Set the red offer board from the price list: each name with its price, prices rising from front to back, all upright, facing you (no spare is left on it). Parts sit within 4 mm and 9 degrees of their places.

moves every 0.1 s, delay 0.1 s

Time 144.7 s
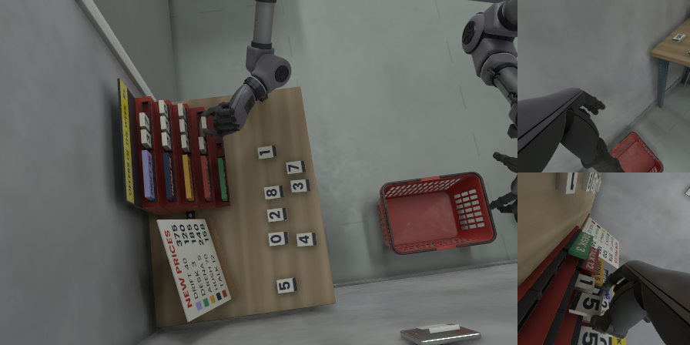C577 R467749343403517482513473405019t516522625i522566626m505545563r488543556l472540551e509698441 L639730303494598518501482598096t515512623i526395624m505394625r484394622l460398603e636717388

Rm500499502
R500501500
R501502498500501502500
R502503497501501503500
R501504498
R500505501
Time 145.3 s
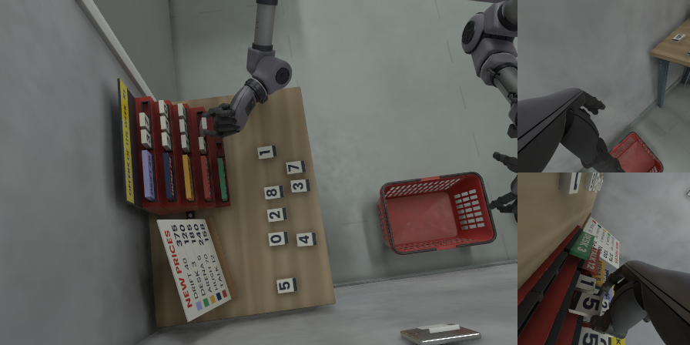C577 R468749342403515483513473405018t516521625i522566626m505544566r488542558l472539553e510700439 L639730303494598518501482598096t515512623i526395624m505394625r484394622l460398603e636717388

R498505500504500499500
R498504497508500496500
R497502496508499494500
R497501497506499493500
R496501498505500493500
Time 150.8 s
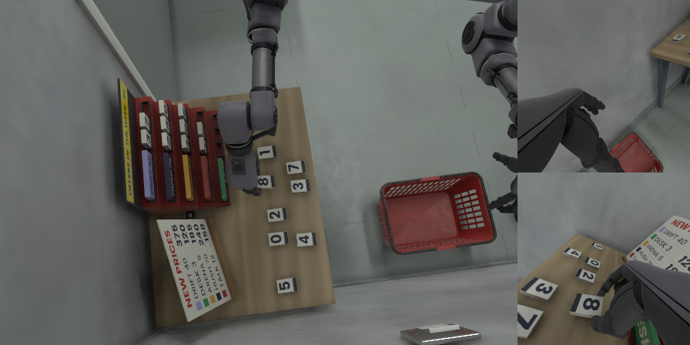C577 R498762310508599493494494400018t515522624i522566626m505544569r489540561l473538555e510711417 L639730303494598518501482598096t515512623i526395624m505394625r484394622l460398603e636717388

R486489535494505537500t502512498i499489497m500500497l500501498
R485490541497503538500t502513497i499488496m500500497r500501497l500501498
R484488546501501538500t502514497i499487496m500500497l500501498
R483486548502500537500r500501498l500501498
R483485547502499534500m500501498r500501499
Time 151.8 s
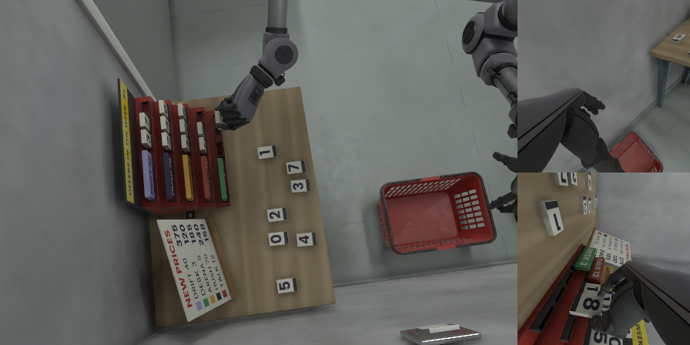C577 R474749348412545485507481402018t515522624i522565625m505545563r488542556l472540551e515692450 L639730303494598518502482598096t515512623i526395624m505394625r484394622l460398603e636717388

R480501512492499517500
R488501507495500511500
R495501504498501505500
R498501502499501503500t502510498i499490497r500501499
Rt502506499i499494498r500501500
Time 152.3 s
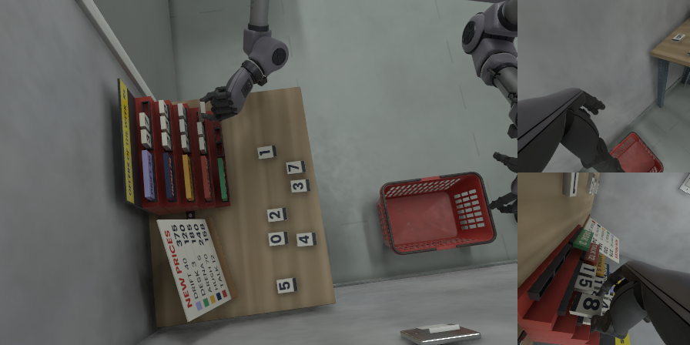C577 R466748353404523481513473405018t515522624i522565625m505545563r488542556l472540551e505691448 L639730303494598518501482598096t515512623i526395624m505394625r484394622l460398603e636717388

R499500500m500500501r500500501l500500501
Rt502507499m500500502r500499502
hold
R500501499
R501502498501500501500
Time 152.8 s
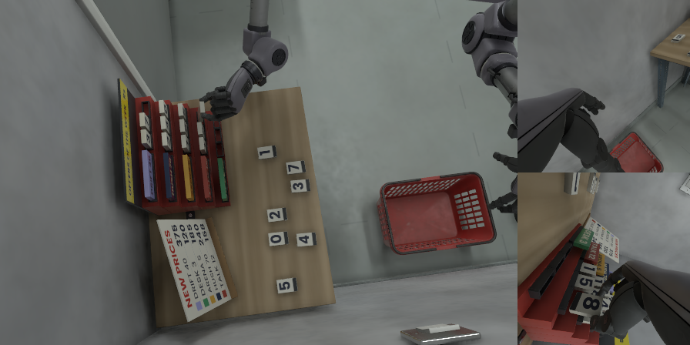C577 R466748353404522481512473405019t516522624i522566625m505545565r488542558l472540552e506691448 L639730303494598518501482598096t515512623i526395624m505394625r484394622l460398603e636717388

R501504498501501502500
R500505500
R499505501501500499500
R498504499505499497500
R498503496508499496500
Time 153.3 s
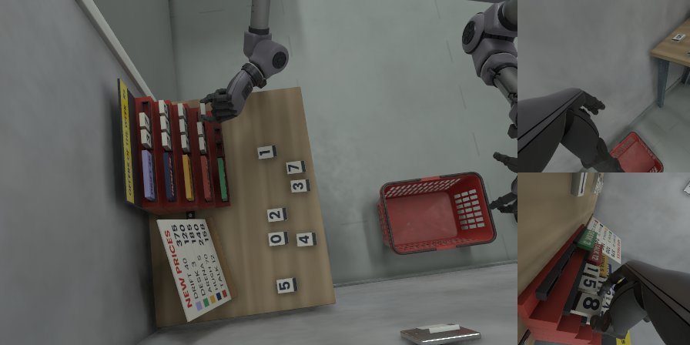C577 R466751353404521482512475404019t516522624i522566625m505545565r488542558l472540552e507693446 L639730303494598518501482598096t515512623i526395624m505394625r484394622l460398603e636717388

R497503496508500494500
R497502497506500493500
R497502498505500493500
R497501498503500494500
hold
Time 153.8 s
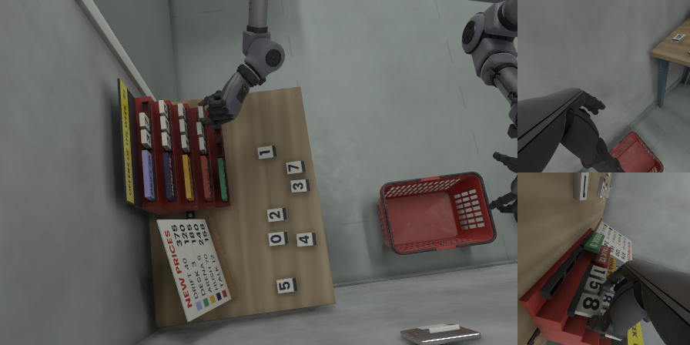C577 R464752351407535485510485402019t516522624i522566625m505545565r488542558l472540552e504691448 L639730303494598518501482598096t515512623i526395624m505394625r484394622l460398603e636717388

R500500500
hold
hold
hold
R500501500t500504500i500497500
Rt500499500i500499500
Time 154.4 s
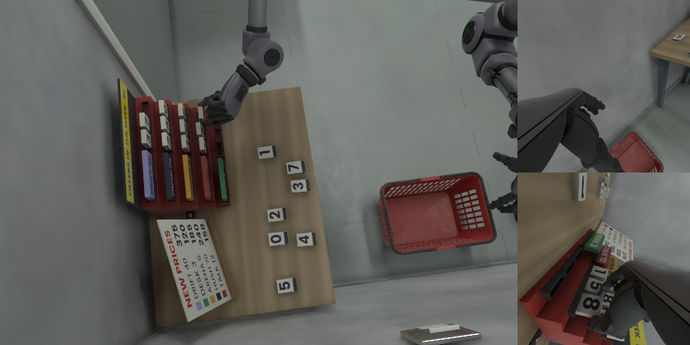C577 R464752351408535485510485402019t516522624i522566625m505545565r488542558l472540552e503691448 L639730303494598518501482598096t515512623i526395624m505394625r484394622l460398603e636717388

Ri500501500
hold
R501500500t501499500i500501500
R503499500i500501500
R508497501t500495500i500505500
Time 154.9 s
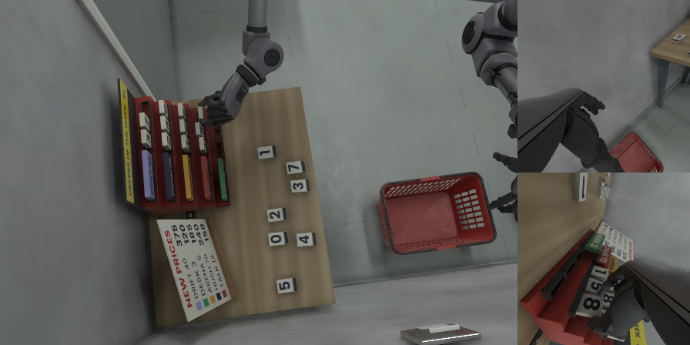C577 R464753351408535485510485402021t516520625i522568626m505545565r488542558l472540552e504691448 L639730303494598518501482598096t515512623i526395624m505394625r484394622l460398603e636717388

R512496501501500499500i501508500m500499504r500499504l500499503
R513500494503501491500m500499507r500499505l501498505
R513505486504504481500t499500500m500499507r500499506l500498506
R516505482504507474500m500500505r500499505
R521503482505509470500
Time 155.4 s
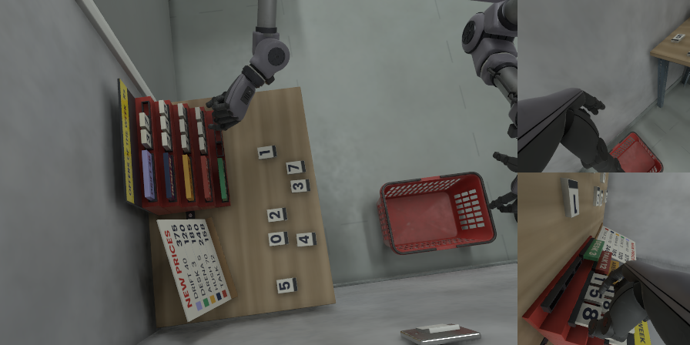C577 R471754348415552491504489401029t515516625i523576626m505543572r489541563l473538558e513694447 L639730303494598518501482598096t515512623i526395624m505394625r484394622l460398603e636717388

R524505483505508467500l500500501
R526509484503505466500m500500501
R526510483502501466500
R526510482501498466500
R523509481500496466500
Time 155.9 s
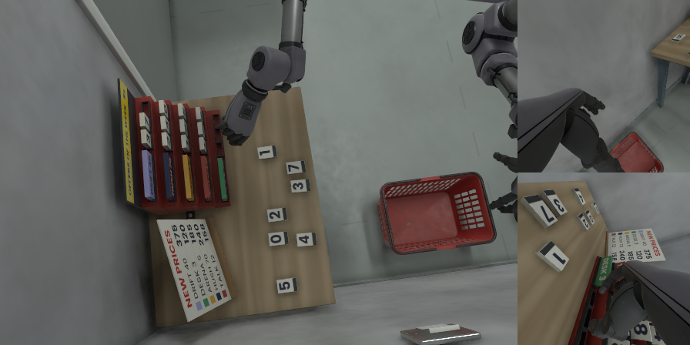C577 R484758341454589502490497400028t515516625i523576626m505544574r489540566l473538559e522701441 L639730303494598518501482598096t515512623i526395624m505394625r484394622l460398603e636717388

R519508482501496465500
R513510486503496464500
R508513490505497466500
R506516493505498468500
R506517495502499473500
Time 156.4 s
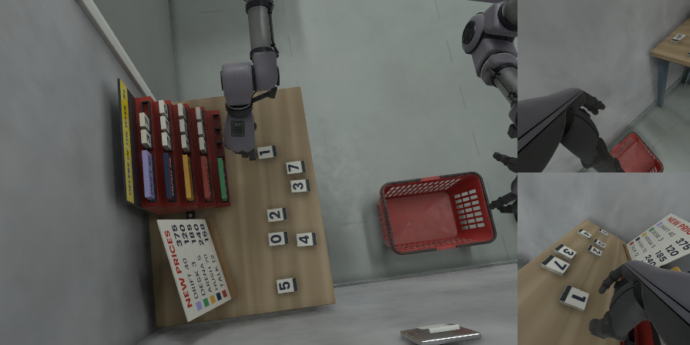C577 R496764332514599505499505400028t515516625i523576626m505544574r489540566l473538559e495698433 L639730303494598518501482598096t515512623i526395624m505394625r484394622l460398603e636717388

R505514496499499481500
R505510497498500488500
R503506498499500493500
R502504500
R500502500500500499500
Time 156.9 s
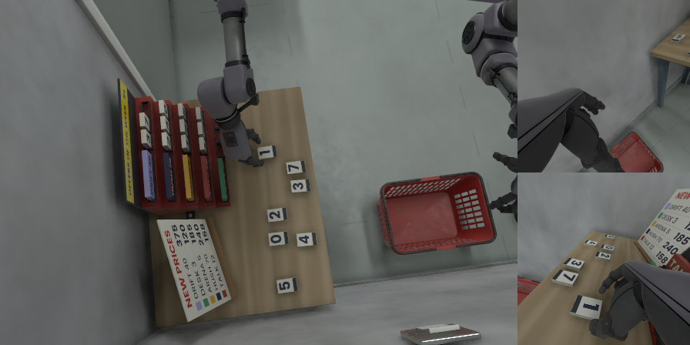C577 R500770330544590506503505400028t515516625i523576626m505544574r489540566l473538559e485696427 L639730303494598518501482598096t515512623i526395624m505394625r484394622l460398603e636717388

hold
hold
hold
R499506501500501500500t500504500i500496500
R499511501499502500500t500505500i499495500
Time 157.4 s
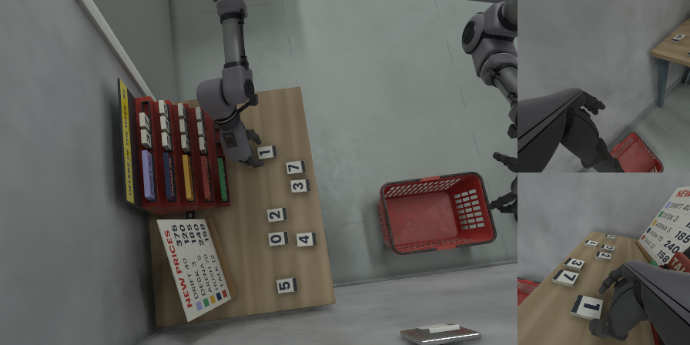C577 R500770330545589506503505400028t515516625i523576626m505544574r489540566l473538559e485696426 L639730303494598518501482598096t515512623i526395624m505394625r484394622l460398603e636717388

R500510501t500505500i499495500
R501505500500501500500t500505500i499495500
R500502500t500505500i500495500
Ri500495500
Rt500506500i500495500
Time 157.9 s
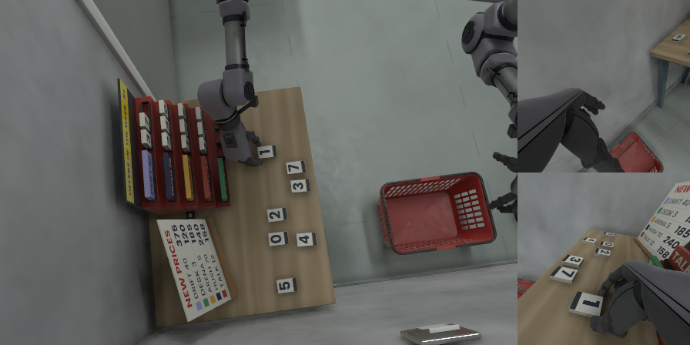C577 R500773330545589505501505400020t516521625i522568626m505544574r489540566l473538559e488698426 L639730303494598518501482598096t515512623i526395624m505394625r484394622l460398603e636717388

R501500500t500505499i500497499
R501494500t500510498i499492498m500500498r500500498l500500499
R501485501500500501500t500513497i499489497m500500497r500500497l500500497
R499478503503501509500t501507498i500493498m500500497
R499477505506503518500t502505499m500500497r500500497
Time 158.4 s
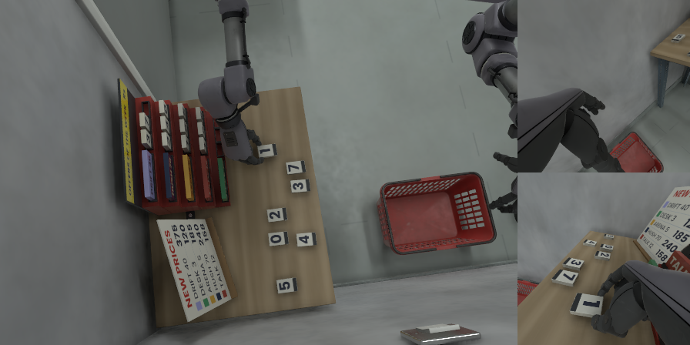C577 R500769330543590505501506400017t514523624i522567626m505544572r489540564l473538557e486696427 L639730303494598518501482598096t515512623i526395624m505394625r484394622l460398603e636717388

R500476502502507526500t502506499m500500497r500500497l500500498
R499477498496510530500t502508499i499492498m500500497l500500498
R495479499494513533500t501510498m500500497r500500497l500500498
R492484502495514533500t502511498i499490497m500500497l500501498
R489486507498513534500t502512498i499489497m500500497r500501497l500501498
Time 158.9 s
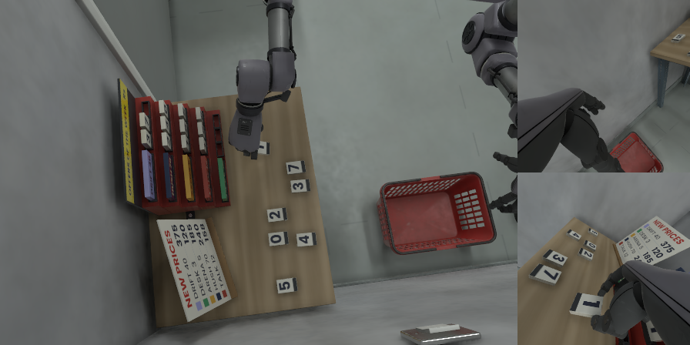C577 R496758331495600500481499402018t515523624i522567626m505544567r489540559l473538554e512704434 L639730303494598518501482598096t515512623i526395624m505394625r484394622l460398603e636717388

R487488511501511535500t502513497i499487496m500500497l500501498
R486489511502507537500l500501498
R488492507501502536500m500501498r500501499
R489499502498494534500l500501499
R489507498496487533500
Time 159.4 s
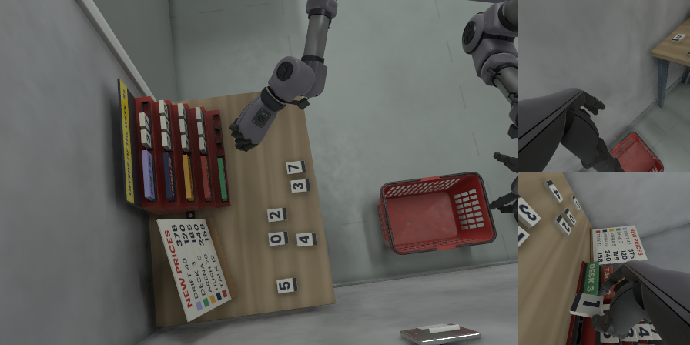C577 R487751335437578502475482405017t514523624i522566625m505544563r488541557l472539551e542705434 L639730303494598518501482598096t515512623i526395624m505394625r484394622l460398603e636717388

R485516499496484528500t503513497r500501499
R481519500497485522500
R481514501499489516500
R484508500499494512500
R491504500500498507500
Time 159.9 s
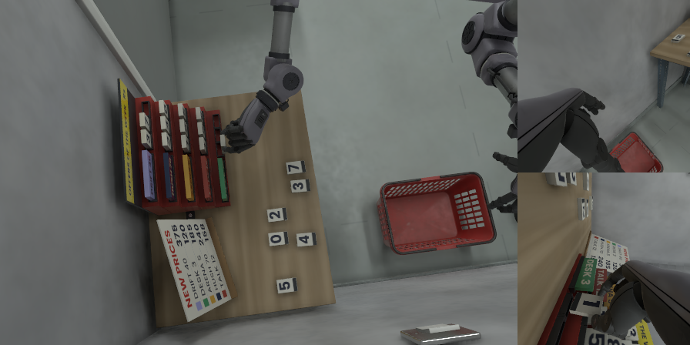C577 R478756334412544481507473404018t515523624i522566625m505545563r488543556l472540551e520703438 L639730303494598518502482598096t515512623i526395624m505394625r484394622l460398603e636717388

R496502500t502509499i499491498
R498500501500500501500t502505499i499494498r500500501
Rm500500501r500500502l500500501
Rm500500502
Rt501507499i499495499r500499502l500499502
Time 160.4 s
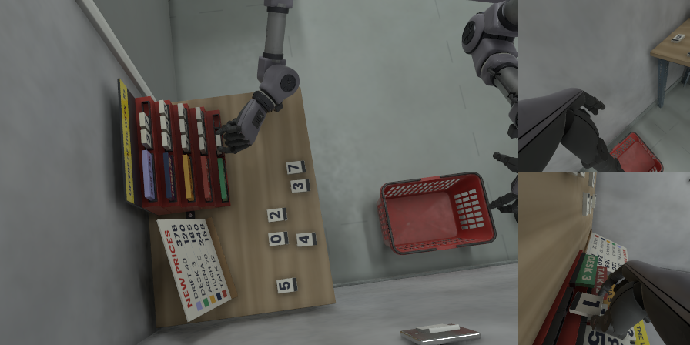C577 R476757334411540480510473404019t516522624i522566625m505545564r488543557l472540552e516703437 L639730303494598518501482598096t515512623i526395624m505394625r484394622l460398603e636717388

R501501499
R501502498501501501500
R502503498502502502500
R502504499
R501505501501500500500
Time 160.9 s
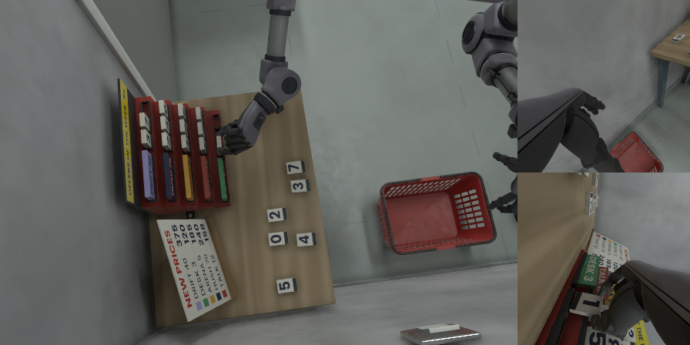C577 R477758333410539482508475404018t516523624i522567626m505545565r488542558l473539553e518704436 L639730303494598518501482598096t515512623i526395624m505394625r484394622l460398603e636717388

R500506499505500501500
R500506496508500501500
R500506494508500500500
R499504496507500499500
R500502498
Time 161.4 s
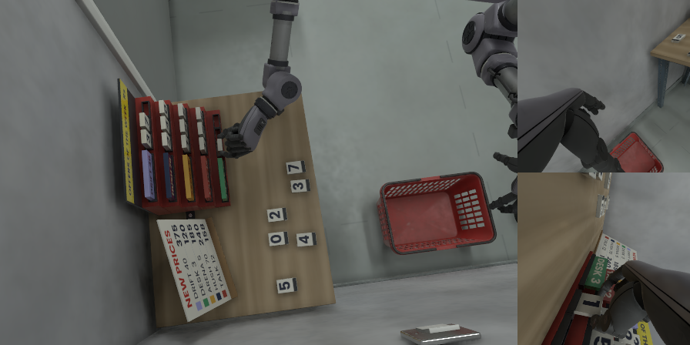C577 R476761332409540486509485402018t516523624i522567626m505545565r488542558l473539553e520705434 L639730303494598518501482598096t515512623i526395624m505394625r484394622l460398603e636717388

hold
R500501500
hold
Rt501504499i500495499m500500501
Rt500501500i500498500
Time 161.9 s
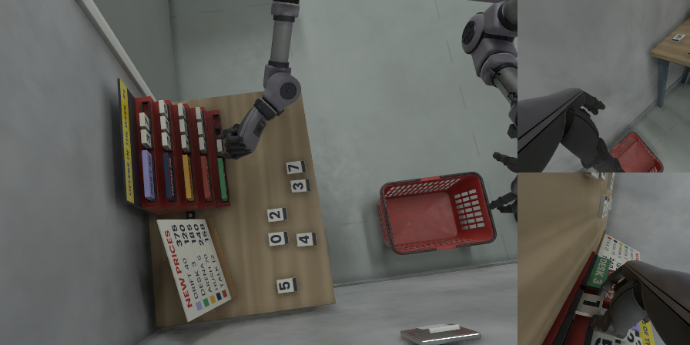C577 R476761332409540487509487401018t515523624i522567625m505545565r488542558l473539553e520706433 L639730303494598518501482598096t515512623i526395624m505394625r484394622l460398603e636717388

R500501500t500499500i500501500m500500499
Rm500500499
Ri500501500
R501500500t500499500i500501500
R503499501t500497500i500503500
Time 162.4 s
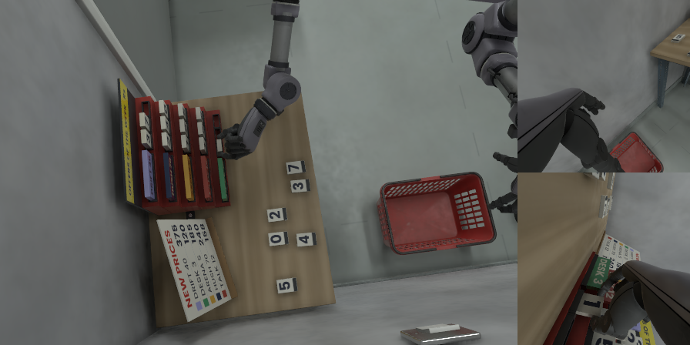C577 R476762332409540487509487401021t515521624i522568626m505545565r488542558l473539553e520706433 L639730303494598518501482598096t515512623i526395624m505394625r484394622l460398603e636717388

R508497501t501493500i501507500m500499503r500499502l500499502
R513496500500501498500t500495500m500499505r500499505l500499504
R516499493501504490500t500498500i500505500m500499507r500499505l500499505
R517503484501508482500m500500506r500499505
R517505472502511474500t500501500l500500502
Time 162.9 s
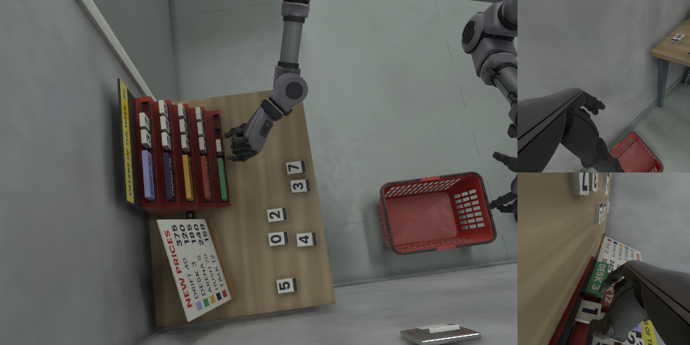C577 R482761331413549491503487401029t515516624i523576626m505543571r489540563l473538558e526706433 L639730303494598518501482598096t515512623i526395624m505394625r484394622l460398603e636717388

R517505466503513469500m500500502r500500502l500500501
R517505462503511467500l500500501
R518506461502508465500m500500501
R518504461501503465500
R518500461499499464500
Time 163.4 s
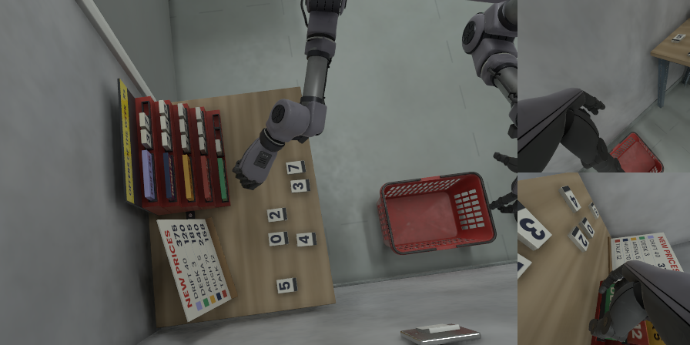C577 R493766313455589507480497402029t515516624i523576626m505543574r489540566l473538559e541714412 L639730303494598518501482598096t515512623i526395624m505394625r484394622l460398603e636717388

R516496461497497464500
R514495462496496463500
R511498467498495464500
R510503472500494464500
R507508479500494468500
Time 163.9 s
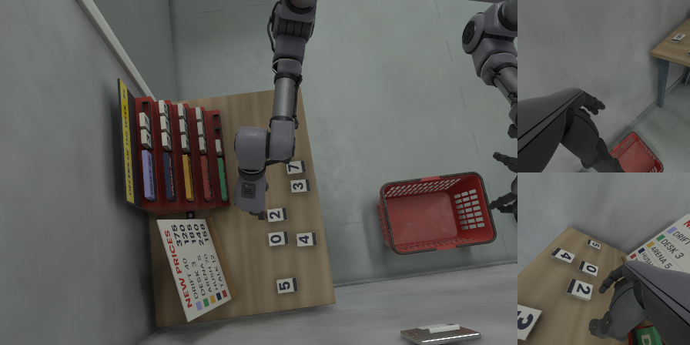C577 R504766293517598504489506401029t515516624i523576626m505544574r489540566l473538559e521717395 L639730303494598518501482598096t515512623i526395624m505394625r484394622l460398603e636717388

R504511485499494473500
R502512491499496480500
R500510494499498486500
R500507497499500492500
R500504499
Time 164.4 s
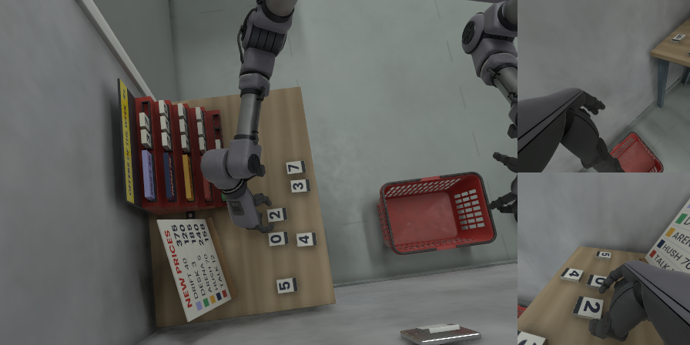C577 R507770286553585506500507400029t515516624i523576626m505544574r489540566l473538559e503714385 L639730303494598518501482598096t515512623i526395624m505394625r484394622l460398603e636717388

R499502500500500499500
hold
hold
hold
R501507500t500502500i500498500
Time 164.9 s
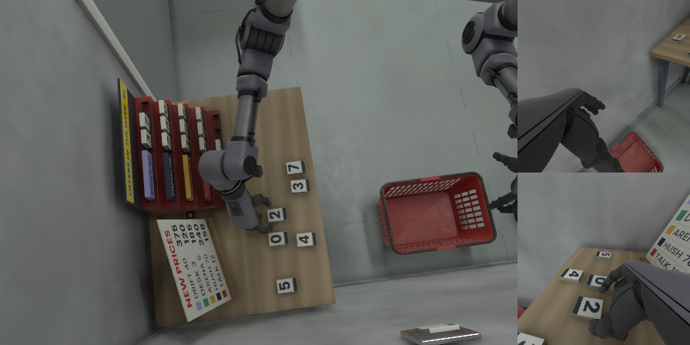C577 R507770286554584506500507400029t515516624i523576626m505544574r489540566l473538559e502713384 L639730303494598518501482598096t515512623i526395624m505394625r484394622l460398603e636717388

R501512500499501500500t500505500i500495500
R501510500
R500505500t500505500i500495500
R499502500t500504500i500495500
Ri500495500
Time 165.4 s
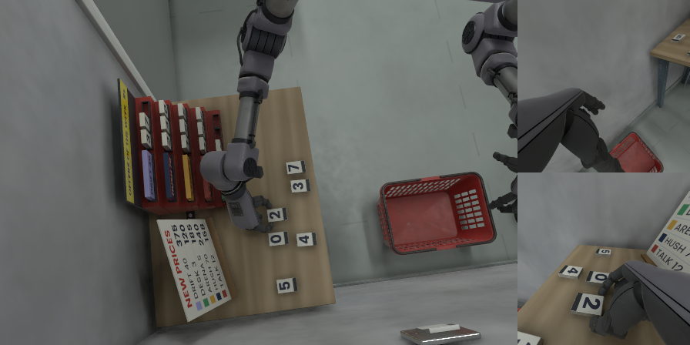C577 R507774286554584505499506400022t516520625i523571626m505544574r489540566l473538559e503713384 L639730303494598518501482598096t515512623i526395624m505394625r484394622l460398603e636717388

Rt499505500i500495500
R501500500t498506500i499494500
R501493500t499504499i500497499
R500486501501500502500t500509498i500493498m500500498r500500498l500500499
R495481509505503508500t502512497i499489496m500500497r500500497l500500497
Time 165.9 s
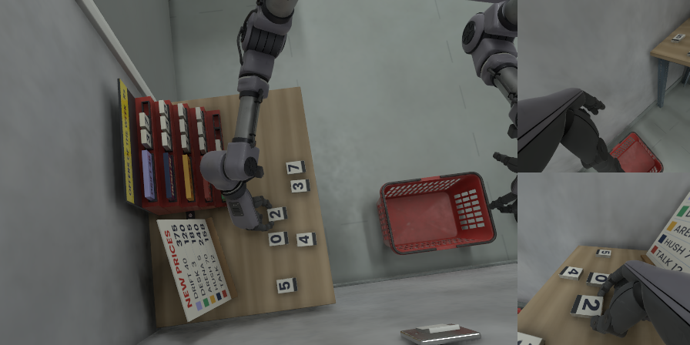C577 R508772286554584505499506400019t515522625i522567626m505544574r489540566l473538559e503713384 L639730303494598518501482598096t515512623i526395624m505394625r484394622l460398603e636717388

R491481517509506516500t501510498i499490497m500500497
R487483522509510525500t502511498i499489497m500500497r500500497
R485485522507512530500t502512497i499488496m500500497r500500497l500500498
R483488524505513533500t503513497m500500497l500500498
R482491527503512534500m500500497r500500497l500500498
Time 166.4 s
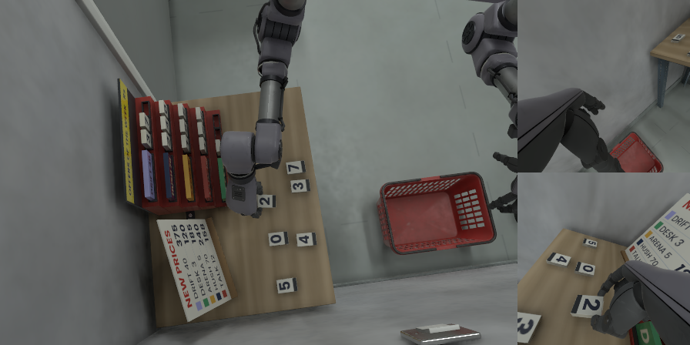C577 R500763296519598510479514403017t515523624i522566625m505544569r489540561l473538556e512716392 L639730303494598518501482598096t515512623i526395624m505394625r484394622l460398603e636717388

R483492532503510535500m500500497l500501498
R484492536503509536500m500500497r500501497l500501498
R486491540503506537500
R488490543502503537500m500500497r500501498l500501498
R492490546500498537500
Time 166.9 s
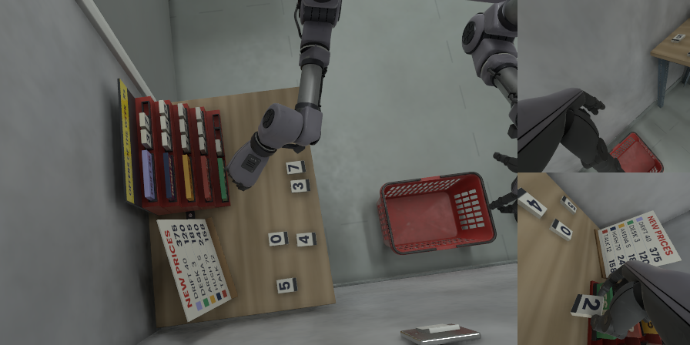C577 R488758314459590514460496408017t516523624i522566625m505544565r488541557l473539553e537716405 L639730303494598518501482598096t515512623i526395624m505394625r484394622l460398603e636717388

R496492547498493536500
R499500548497486532500m500501499r500502499l500501499
R499509549496480529500
R492514542498479525500
R485513531499482521500
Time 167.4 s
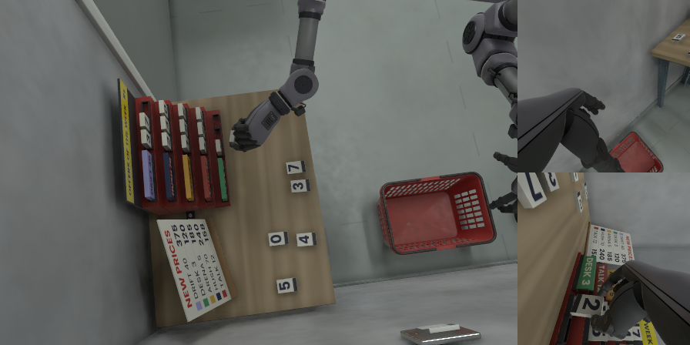C577 R484755338415552495489473404018t516523624i522566625m505545562r488543556l472540551e535705435 L639730303494598518502482598096t515512623i526395624m505394625r484394622l460398603e636717388

R483508517499488516500
R487504508500493511500
R492502504500497506500t503511498i499490497
R496501502500499502500t502507499i499493499
R499500501501500501500t502505499i499495499m500500501r500499501l500500501
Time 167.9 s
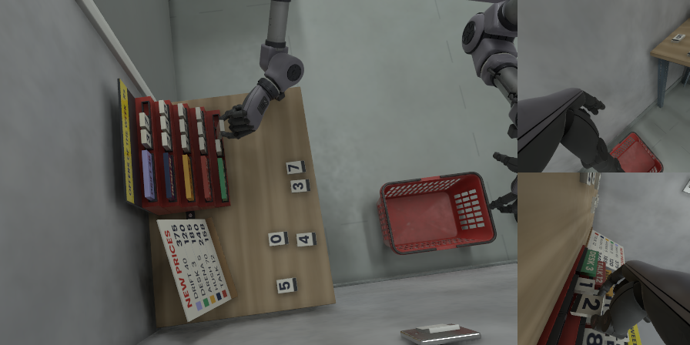C577 R477757344407532480510472405018t516523624i522566625m505545562r488543556l472540551e518699442 L639730303494598518501482598096t515512623i526395624m505394625r484394622l460398603e636717388

R500500500m500500502r500499502l500499501
R500500500500500500500i499494498m500500503l500499502
Rr500499502
hold
R500501500
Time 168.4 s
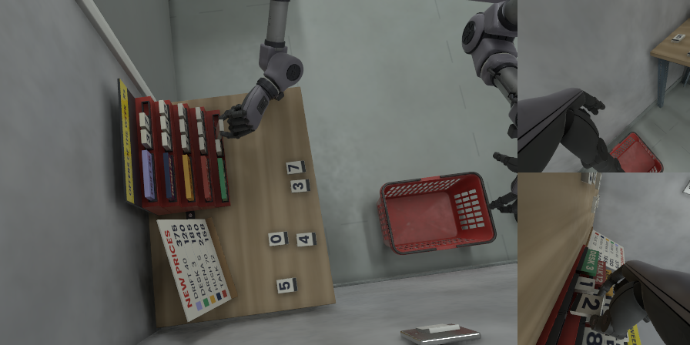C577 R477757344407532480511472404019t517522624i522566625m505545565r488542558l472539553e517699442 L639730303494598518501482598096t515512623i526395624m505394625r484394622l460398603e636717388

R500502498501499502500
R500503498501499503500
R499504499501499502500
R499505501
R499505499505499498500
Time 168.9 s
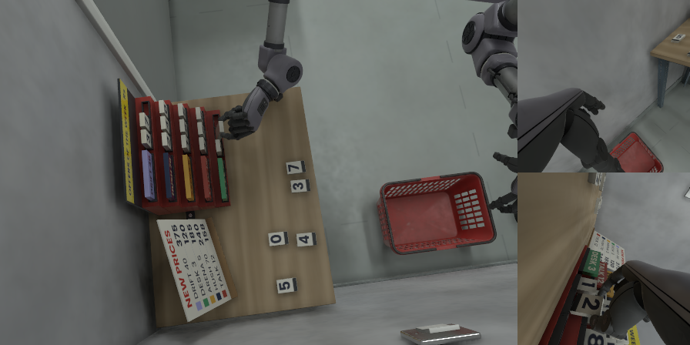C577 R477759344407530480513474404019t517522624i522566625m505545566r488541558l472539553e517700441 L639730303494598518501482598096t515512623i526395624m505394625r484394622l460398603e636717388

R498504496508500496500
R497502495508500494500
R497501496506500493500
R496502498505500493500
R497502499504500494500t500506499
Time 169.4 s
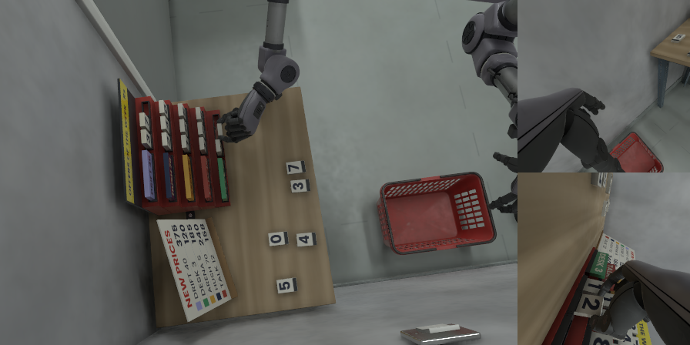C577 R476761342410540483511484402019t517522624i522566625m505545566r488541558l472539553e516700441 L639730303494598518501482598096t515512623i526395624m505394625r484394622l460398603e636717388

hold
R500500500500500499500
hold
hold
Rt501503500i500497500
R500501500t501500500i500499500
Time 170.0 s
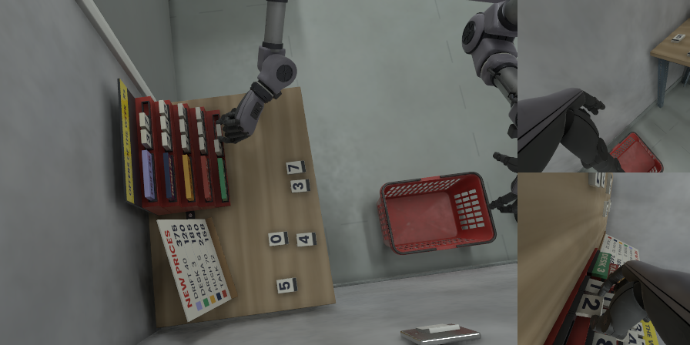C577 R475761342412544484511486402019t516522624i522566625m505545566r488541558l472539553e515699442 L639730303494598518501482598096t515512623i526395624m505394625r484394622l460398603e636717388

Rt500499500i500501500
hold
R501500500t500499500i500501500
R503499500t500499500i500502500
R508497501t500495500i500505500
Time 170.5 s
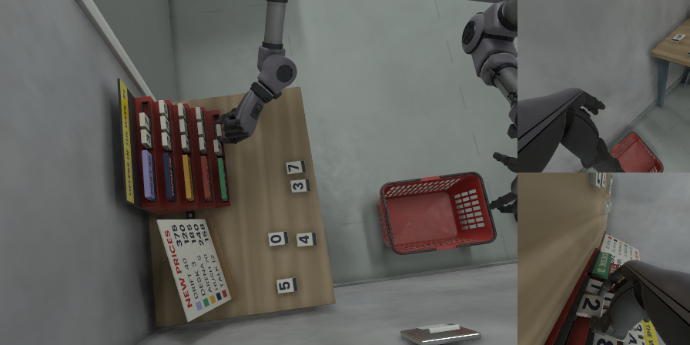C577 R475762342412544484511486402021t516520624i522568625m505545566r488541558l472539553e516699442 L639730303494598518501482598096t515512623i526395624m505394625r484394622l460398603e636717388

R513496499500501498500i501507500m500499504r500499504l500499503
R517498485500505491500t499497500m500500505r500499505l500499504
R517500467500510483500t499500500i500504500m500499507r500499505l500499504
R516501449500515477500r500500504l500499504
R515501440501517473500
